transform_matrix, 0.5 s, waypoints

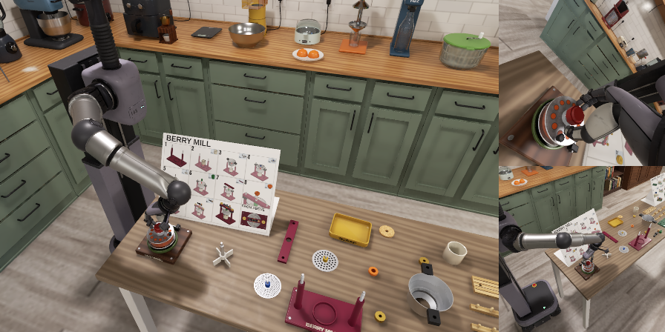R 455 -329 96, 0 0 -100, -100 -4 0, 40, tips 12 13 104, 20 65 105, 5 66 105, -8 34 55. Base. Camera 1037 -807 921, -36 68 -64, 89 46 -1
matrix: 0.042 -0.999 0.002 0.455 -0.999 -0.042 -0.005 -0.329 0.005 -0.002 -1.000 0.096; gripper: 0.040; thumb: 0.012 0.013 0.104; index: 0.020 0.065 0.105; middle: 0.005 0.066 0.105; ring: -0.008 0.034 0.055
base: 0.000 0.000 0.000

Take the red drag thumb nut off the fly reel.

matrix: -0.885 -0.465 0.001 0.454 -0.465 0.885 -0.004 -0.330 0.001 -0.004 -1.000 0.097; thumb: 0.012 0.012 0.104
